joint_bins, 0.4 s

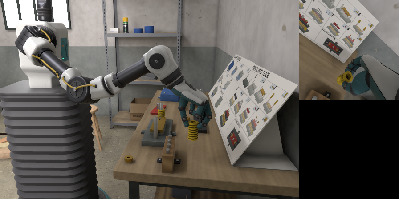R joints 53 29 67 23 -83 -4, 628 -475 136, 0 0 -100, 99 -14 0, 23, tips 15 28 125, 24 66 125, 6 66 125, -10 43 56, -22 42 51. Torso joints 333. Base. Camera 507 -1142 411, -2 96 -28, 100 1 -1

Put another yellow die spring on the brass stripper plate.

110 130 168 131 109 145 22 128 128 128 128 128 128 128 128 128 128 128 128 128 128 128 128 128 128 128
